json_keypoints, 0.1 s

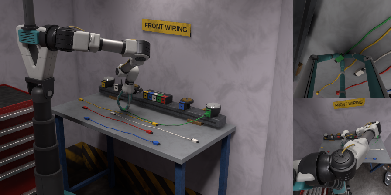R 546 -176 13, 7 27 -96, -100 6 -5, 16, tips 0 -18 199, 10 8 198, -10 8 198. Base. Camera -1344 -1517 885, 81 50 -32, 52 -85 0
{"arm": {"points": [538.2, -208.7, 128.6, 564.1, -177.2, 14.2, 527.9, -174.9, 12.4], "thumb": [0.0, -17.6, 199.3], "index": [10.4, 8.0, 197.9], "middle": [-10.4, 7.8, 198.2]}, "base": [0.0, 0.0, 0.000]}

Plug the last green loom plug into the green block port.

{"arm": {"points": [538.1, -208.5, 127.8, 556.4, -176.5, 13.2, 535.3, -175.1, 12.1], "thumb": [0.0, -5.5, 196.1], "index": [2.3, -1.0, 194.8], "middle": [-3.3, -1.2, 195.1]}, "base": [-0.1, 0.0, 0.000]}
